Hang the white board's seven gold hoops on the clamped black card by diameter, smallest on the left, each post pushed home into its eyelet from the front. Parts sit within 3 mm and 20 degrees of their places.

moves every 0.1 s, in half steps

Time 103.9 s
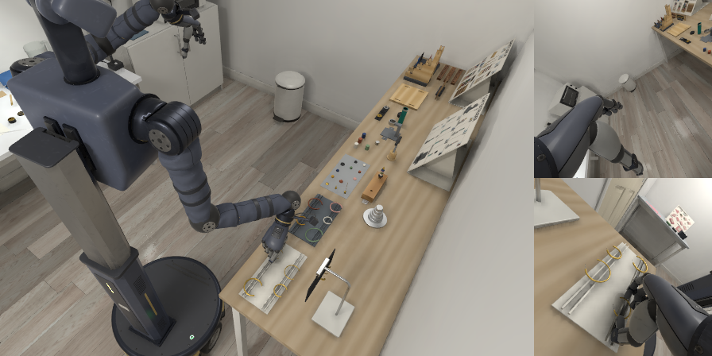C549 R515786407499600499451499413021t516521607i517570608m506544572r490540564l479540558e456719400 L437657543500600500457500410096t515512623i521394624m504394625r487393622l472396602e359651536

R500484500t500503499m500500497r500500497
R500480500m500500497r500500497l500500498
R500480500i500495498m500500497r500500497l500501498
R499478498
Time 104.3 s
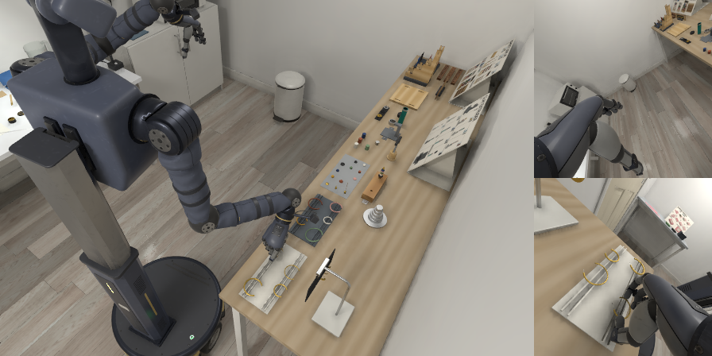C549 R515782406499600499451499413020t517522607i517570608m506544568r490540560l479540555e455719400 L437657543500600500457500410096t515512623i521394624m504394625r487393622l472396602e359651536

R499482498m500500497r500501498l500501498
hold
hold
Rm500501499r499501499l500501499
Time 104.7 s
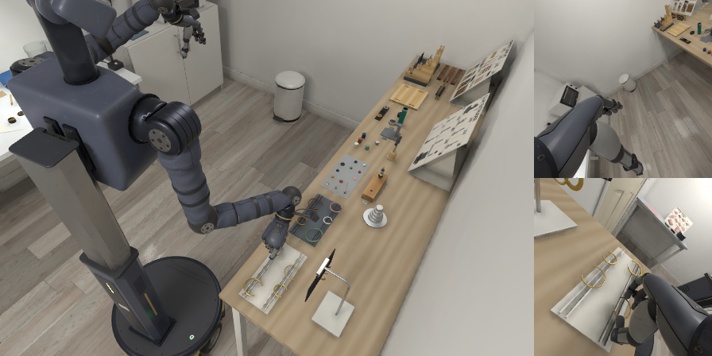C549 R515780406499600499451499413021t517522607i517570608m506544564r490541558l478541552e455719399 L437657543500600500457500410096t515512623i521394624m504394625r487393622l472396602e359651536

hold
hold
R502486495508492485500
R500474487519486469500
R500470476524484462500
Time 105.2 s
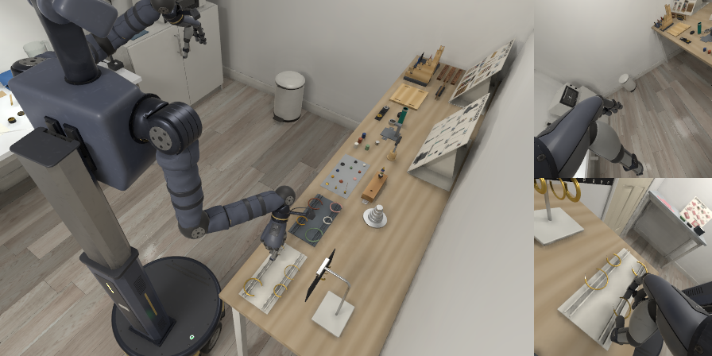C549 R516777405510599506456510411021t517522607i517570608m506545564r490542557l478542552e448719395 L437658543500600500457500410096t515512623i521394624m504394625r487393622l472396602e359651536

R503470470525484459500
R511472462524484458500e428476421
R516474459526482457500e440460396
R518474454527482459500e450446384
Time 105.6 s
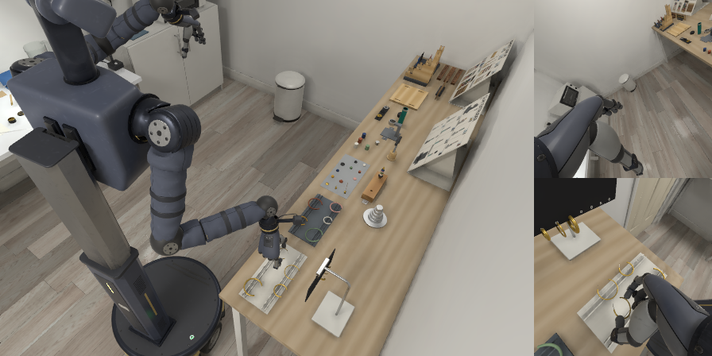C549 R519769397541586530478541411021t517522607i517570608m506545564r490542557l478542552e433714378 L437657543500600500457500410096t515512623i521394624m504394625r487393622l472396602e359651536

R519476451527482459500e456436388
R522476448527482459500e459432404
R524476447527484459500e460432424
R525478446527484459500e464440442
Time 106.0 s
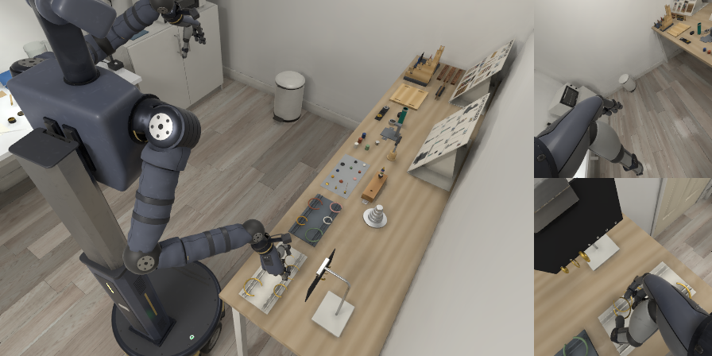C549 R525763387559563551505560420021t517522607i517570608m506545564r490542557l478542552e424700357 L437657543500600500457500410096t515512623i521394624m504394625r487393622l472396602e359651536

R527482445525482459500e476446449
R528484447524482458500e495450452
R531486448526484457500
R532490450527484459500
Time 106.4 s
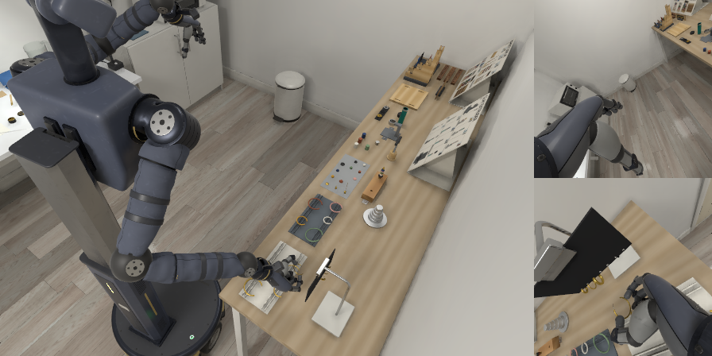C549 R532758377566531568535568435021t517522607i517570608m506545564r490542557l478542552e422689347 L437657543500600500457500410096t515512623i521394624m504394625r487393622l472396602e359651536

R533492453525484459500
R534494460523484460500
R531496468521486466500
R527496478514490478500
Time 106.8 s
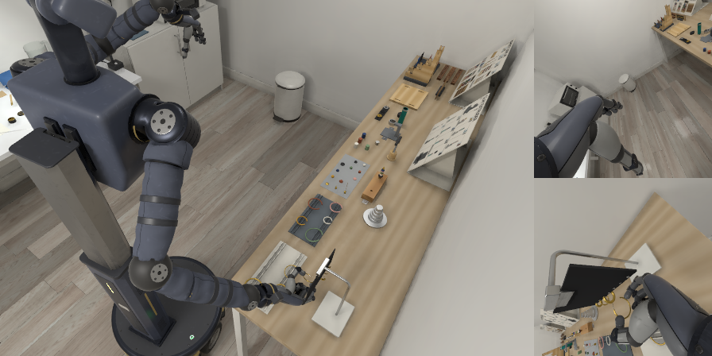C549 R539756370562501578559564452021t517522607i517570608m506545564r490542557l478542552e436685339 L437657543500600500457500410096t515512623i521394624m504394625r487393622l472396602e359651536

R523496487506496488500
R514498493
R509500496
hold
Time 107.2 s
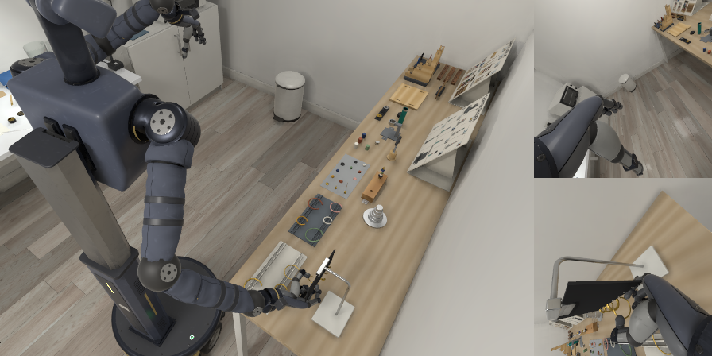C549 R542755368561498579562563453021t517522607i517570608m506545564r490542557l478542552e441685339 L437657543500600500457500410096t515512623i521394624m504394625r487393622l472396602e359651536

hold
hold
hold
hold
R499500498502500499500
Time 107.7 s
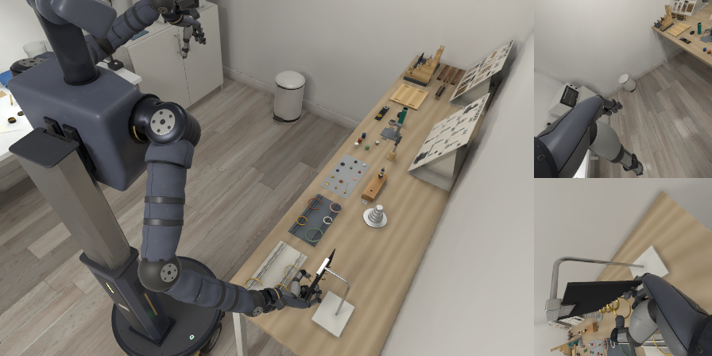C549 R542755368562498579562563453021t517522607i517570608m506545564r490542557l478542552e441685339 L437657543500600500457500410096t515512623i521394624m504394625r487393622l472396602e359651536

hold
R503500496t498503498i501495498r500501500
R505498496501498502500
hold
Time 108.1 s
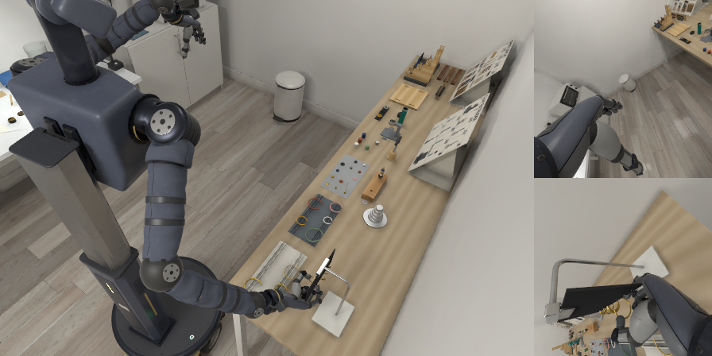C549 R542755367561498579562564454021t516522607i517571608m506545564r490542557l478542552e442685339 L437657543500600500457500410096t515512623i521394624m504394625r487393622l472396602e359651536

R504500498500500500500
hold
hold
hold
R502498499502502504500
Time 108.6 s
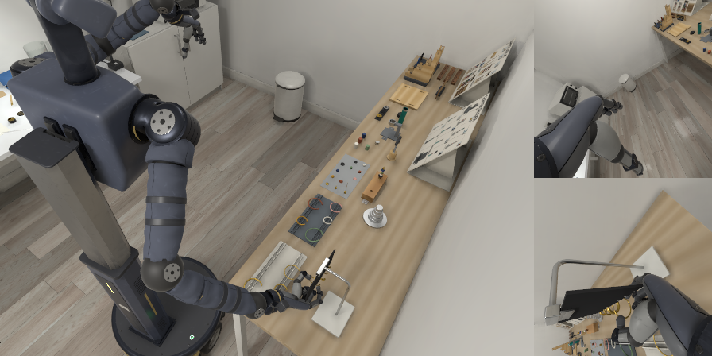C549 R543755367561498579562564454021t516522607i517571608m506545564r490542557l478542552e443685339 L437657543500600500457500410096t515512623i521394624m504394625r487393622l472396602e359651536

R502498499503502507500
R500498500503502505500
hold
hold
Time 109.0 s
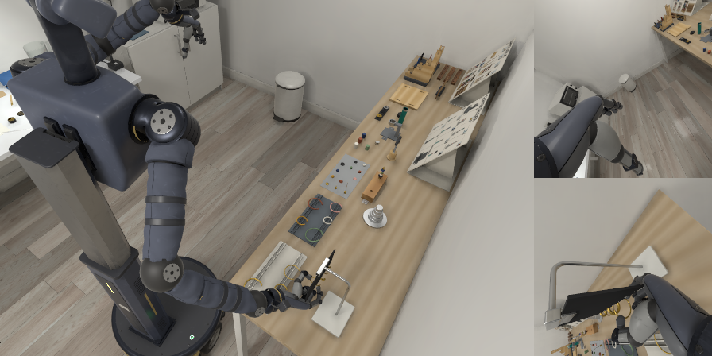C549 R543755367562499578559567454021t516522607i517571608m506545564r490542557l478542552e443684338 L437657543500600500457500410096t515512623i521394624m504394625r487393622l472396602e359651536

hold
R503500496
R506500495t500502499i501494498
R506500495
R507500497
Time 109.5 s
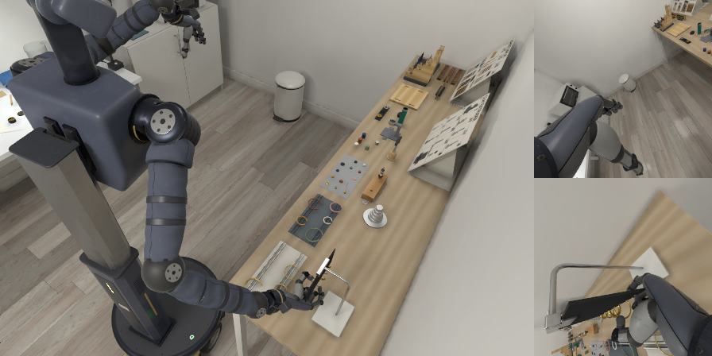C549 R544755366562499578559567454021t516522607i517571608m506545564r490542557l478542552e444684338 L437657543500600500457500410096t515512623i521394624m504394625r487393622l472396602e359651536

R505500497
R504500498
hold
hold
hold
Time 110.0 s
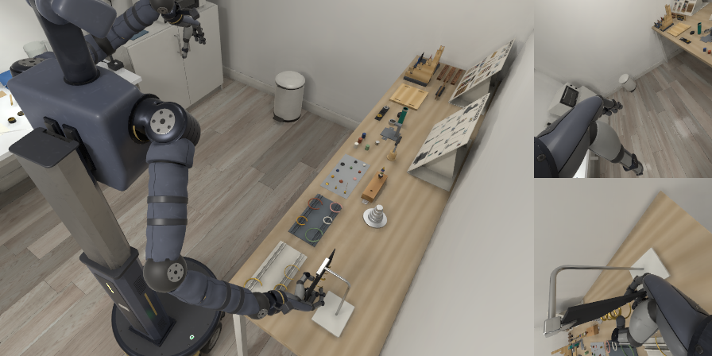C549 R545755366562499578559567454021t516522607i517570608m506545564r490542557l478542552e445684338 L437657543500600500457500410096t515512623i521394624m504394625r487393622l472396602e359651536

R500500500
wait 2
R497500499t500501500i500497499
Rt500500501i500499500
R496500497t500498500i500502500
R496500497t500497500i500503500
R495500494t499496500i500505500
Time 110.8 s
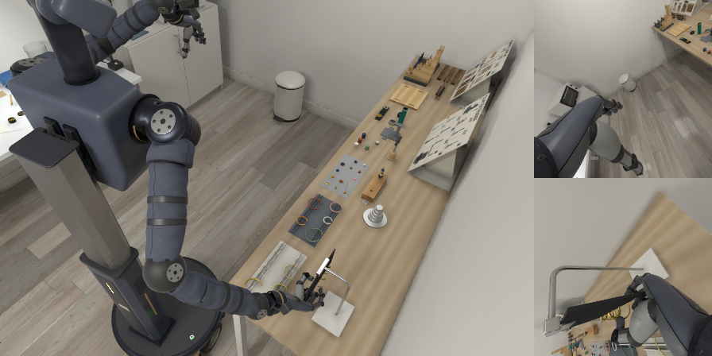C549 R544755365562499578559567454022t516521607i517571608m506545564r490542557l478542552e445683338 L437657543500600500457500410096t515512623i521394624m504394625r487393622l472396602e359651536

R490500489t499496500i499506500m500499504r500498503l500499501
R489500485t500497500m500500506r500498504l501497503
R489500485m500500506r500497504l500499503
R493500490m500500506r500500505l500499502
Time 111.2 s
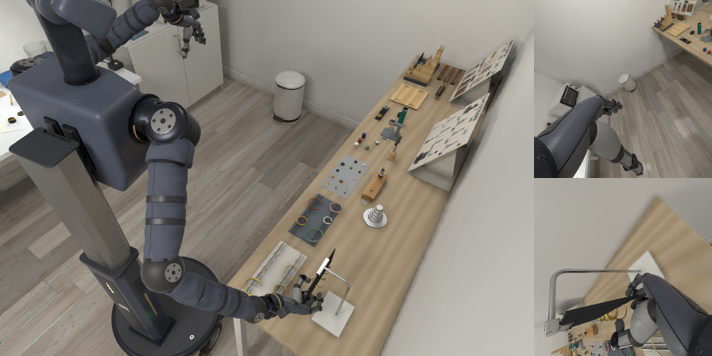C549 R542755363562499578559567454030t515516607i516578608m506544570r490540561l478539554e444682337 L437657543500600500457500410096t515512623i521394624m504394625r487393622l472396602e359651536

Rr500500504l500500502
Rr500501503
Rm500500501r500500502l501500502
Rm500500501
Rl500500502
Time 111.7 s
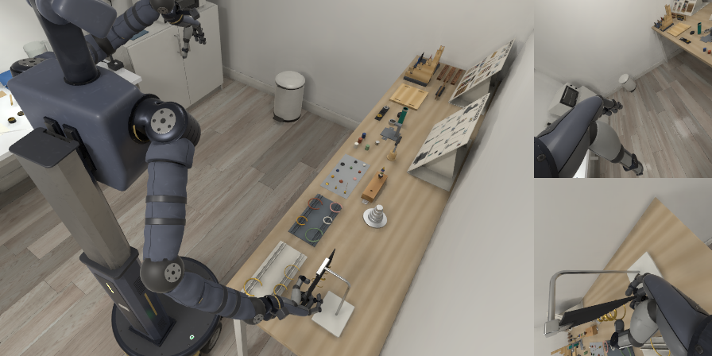C549 R542755362562499578559567454030t516516607i516578608m506544574r490540566l479539557e444682337 L437657543500600500457500410096t515512623i521394624m504394625r487393622l472396602e359651536

R495500498495504504500t501507499i501493499l500500502
R486500493484512512500t502511499i501489499
R477500493474518519500t502511500i502488500
R473500499467520524500t501508500i501489500
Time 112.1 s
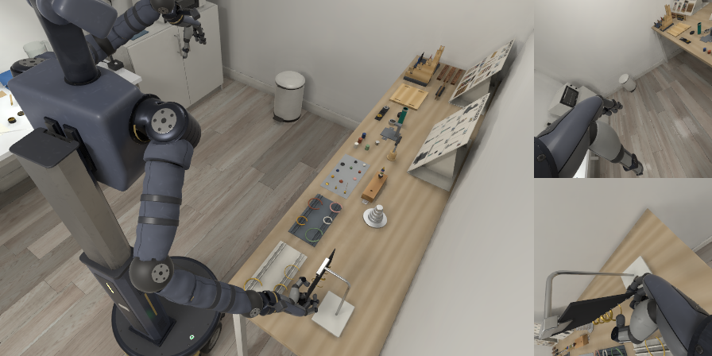C549 R539756361568512573549565443016t517525606i517568607m506544574r490540566l478539559e436682338 L437657543500600500457500410096t515512623i521394624m504394625r487393622l472396602e359651536

R469504506464522528500i500495500
R468510511463520533500t500503500i500495500e425552562
R466516516464516537500i500499500e456538547
R466518521465512539500t500497499i501495499m500500499r500500499l501500499e487522524
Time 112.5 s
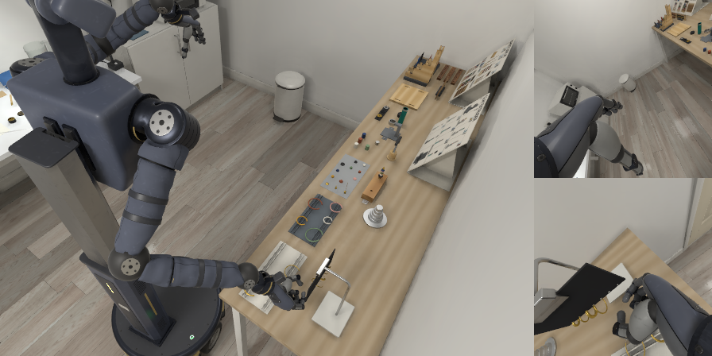C549 R532759363569547555525556421007t517530607i518562608m506544574r490540566l478539559e420690348 L436657543500600500457500410096t515512623i521394624m504394625r487393622l472396602e359651536

R467522524465506539500t500500499i500499500m500499500r500500501l501500501e507514510
R468524526465498539500i500499500m499500500r500501500
R467526529468492540500t500504499i500498499m500500499r500500499l500500499
R470528530468486540500t500503500i500501500m500500501r500500499l500499500
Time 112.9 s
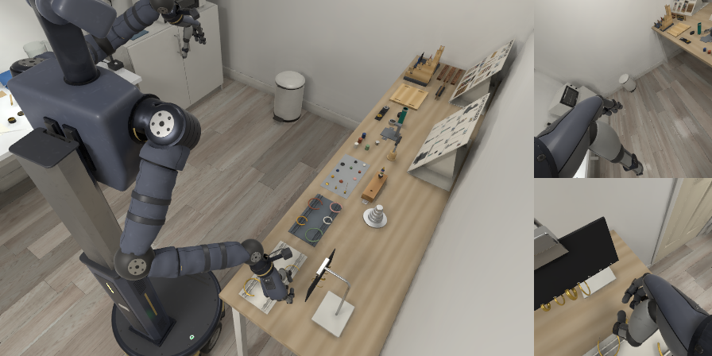C549 R524765367552577538511539408006t517531606i518560607m506543574r490540566l479539559e424693350 L437657543500600500457500410096t515512623i521394624m504394625r487393622l472396602e359651536

R473528528467480538500i500498499m501500500l500500499e555506490
R477528526468476535500t500501501i500501501m500500501r500500501l500500501e559506490
R481530525467472533500t500501500i500498500r500501500e559508494
R482530524468470531500i500501501r500500501e559510499
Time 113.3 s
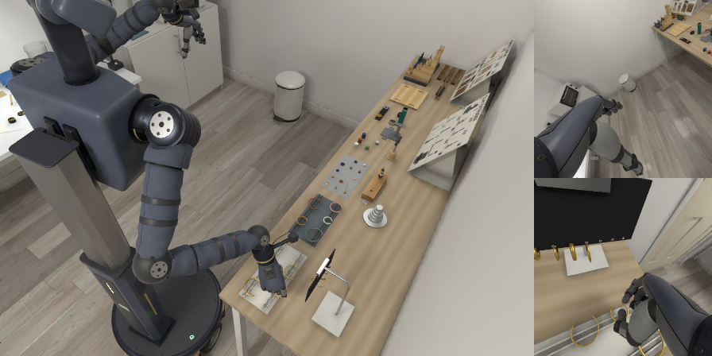C549 R517772373523594523520519404004t517533606i518559608m506543574r490540566l479539559e435695348 L437657543500600500457500410096t515512623i521394624m504394625r487393622l472396602e359651536

R485528520466468527500e549514510
R488528517467468524500e543518517
R493528512474474519500t500500501
R495526509483484510500
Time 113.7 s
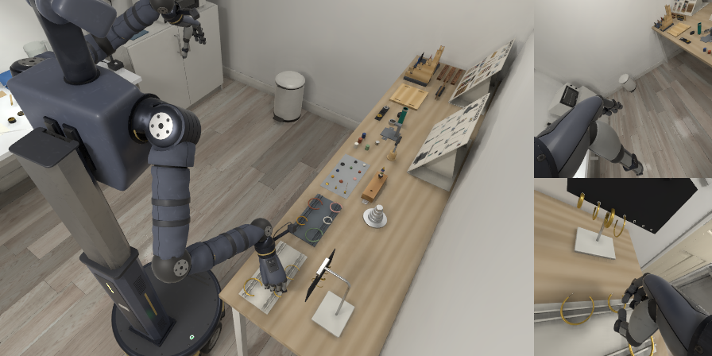C549 R514778375503600503539502408003t517533606i518560608m506543574r490540566l479539560e445698350 L437657543500600500457500410096t515512623i521394624m504394625r487393622l472396602e359651536

R497518504494494505500
R498508501
hold
hold
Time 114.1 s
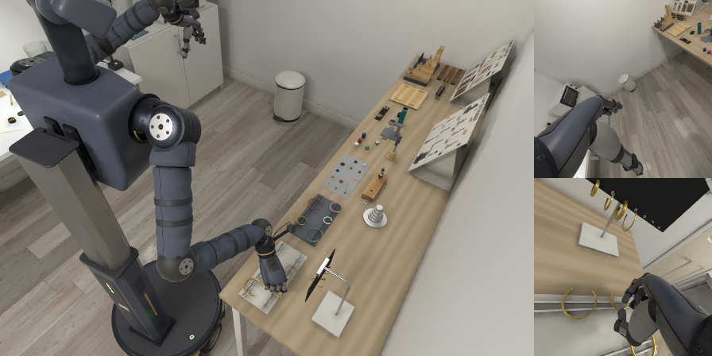C549 R514781376500600500542500409003t517533607i518560608m506543574r490540566l479539560e446699352 L437657543500600500457500410096t515512623i521394624m504394625r487393622l472396602e359651536

R500500500
hold
hold
R499502498500490500500
R496506497500480500500
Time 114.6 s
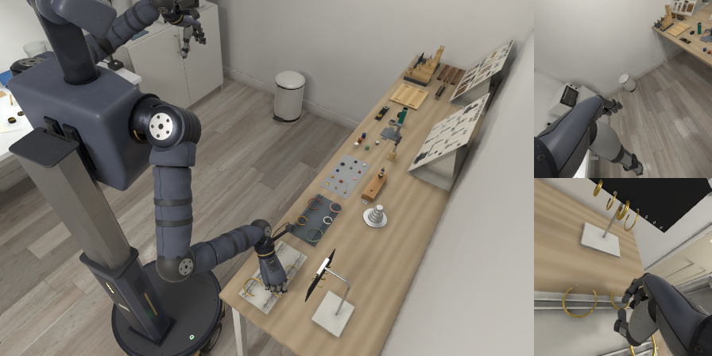C549 R513781376500600500546500411003t517533607i518560608m506543574r490540566l479539560e446699351 L437657543500600500457500410096t515512623i521394624m504394625r487393622l472396602e359651536

R496512495500476500500
R496516495500478500500
R496516497500486500500
R500514500499494498500
